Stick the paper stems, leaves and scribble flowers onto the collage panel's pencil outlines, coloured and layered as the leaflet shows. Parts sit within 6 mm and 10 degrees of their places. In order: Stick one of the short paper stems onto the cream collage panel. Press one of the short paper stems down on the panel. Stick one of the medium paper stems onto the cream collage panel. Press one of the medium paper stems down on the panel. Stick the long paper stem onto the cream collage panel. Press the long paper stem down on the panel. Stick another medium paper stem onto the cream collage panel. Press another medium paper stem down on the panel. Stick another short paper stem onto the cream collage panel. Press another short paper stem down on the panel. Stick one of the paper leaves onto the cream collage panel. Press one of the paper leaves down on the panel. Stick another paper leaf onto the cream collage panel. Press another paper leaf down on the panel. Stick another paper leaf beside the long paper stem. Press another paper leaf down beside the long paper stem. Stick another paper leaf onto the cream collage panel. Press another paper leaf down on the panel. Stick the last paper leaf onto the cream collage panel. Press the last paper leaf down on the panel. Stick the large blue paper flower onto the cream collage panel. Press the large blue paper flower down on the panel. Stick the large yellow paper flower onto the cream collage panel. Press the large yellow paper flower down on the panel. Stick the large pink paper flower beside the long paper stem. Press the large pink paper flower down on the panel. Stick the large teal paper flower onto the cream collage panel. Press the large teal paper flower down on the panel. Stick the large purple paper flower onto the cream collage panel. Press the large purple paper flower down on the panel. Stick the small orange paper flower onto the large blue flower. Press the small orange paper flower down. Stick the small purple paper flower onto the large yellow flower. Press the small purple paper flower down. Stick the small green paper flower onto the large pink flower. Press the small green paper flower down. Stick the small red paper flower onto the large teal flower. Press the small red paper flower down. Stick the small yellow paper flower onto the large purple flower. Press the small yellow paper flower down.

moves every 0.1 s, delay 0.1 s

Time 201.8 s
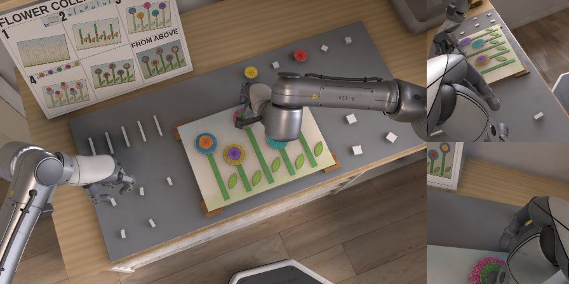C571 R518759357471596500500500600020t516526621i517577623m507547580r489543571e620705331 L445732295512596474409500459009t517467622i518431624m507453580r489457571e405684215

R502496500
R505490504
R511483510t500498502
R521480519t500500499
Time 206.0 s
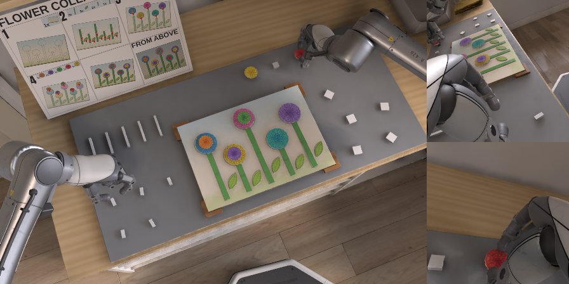C571 R560761400472596500500500600013t516530622i517573624m507547576r489544568e647707325 L445732295512596474409500459009t517467622i518431624m507453580r489457571e405684214

hold
hold
R500492498
R499485494500501500500
R496480482
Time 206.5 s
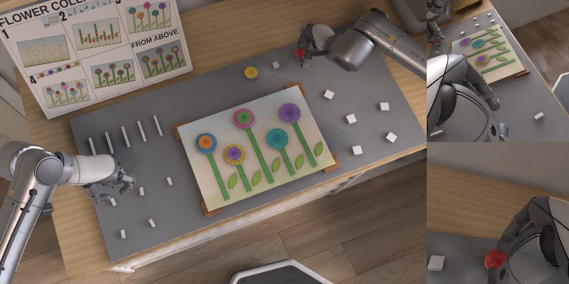C571 R560760400472596500500500600013t516530622i518572624m507547574r489545566e647706325 L445732295512596474409500459009t517467622i518431624m507453580r489457571e405684214

R492482469500502500500i500497499m500500501
R488488458500502500500r500500501
R487494453500503500500e503497499 Le500501504
R486497452
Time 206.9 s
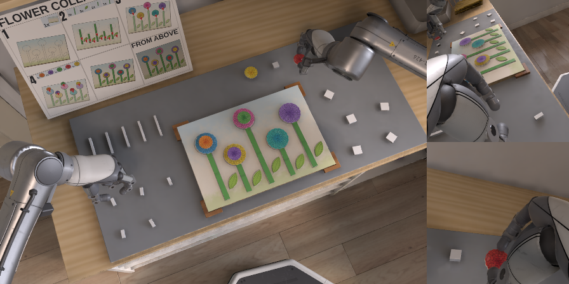C571 R556753389472596501502500600013t516530622i517573624m507547575r489545566e649702324 L445732295512596474409500459009t517467622i518431624m507453580r489457571e405684214

R486499452499502500500t500502500
R486499451499502500500
R486500451499502500500
R486500451499502500500i500498499m500500501
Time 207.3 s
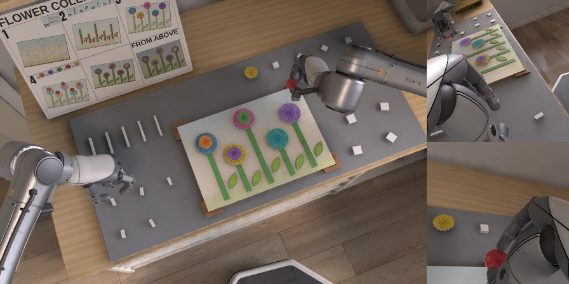C571 R550752370472596502506499600013t516530622i518572624m507547575r489545567e649701324 L445732295512596474409500459009t517467622i518431624m507453580r489457571e405684214

R486500451499502500500
R486502451499502499500
R486504453499502499500
R489509460499502500500
